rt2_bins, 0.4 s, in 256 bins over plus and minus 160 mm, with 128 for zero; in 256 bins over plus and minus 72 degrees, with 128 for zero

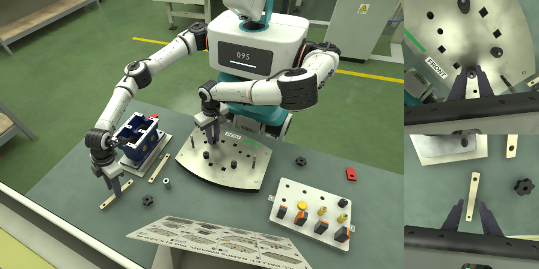R 681 -276 45, 20 -4 -98, 18 98 0, 42. L 307 -47 72, 0 0 -100, 91 -42 0, 23. Base. Camera 818 277 796, -53 -39 -75, -51 85 -8

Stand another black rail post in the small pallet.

0 128 128 128 128 128 128 172 128 128 119 128 128 128 255 128 128 128
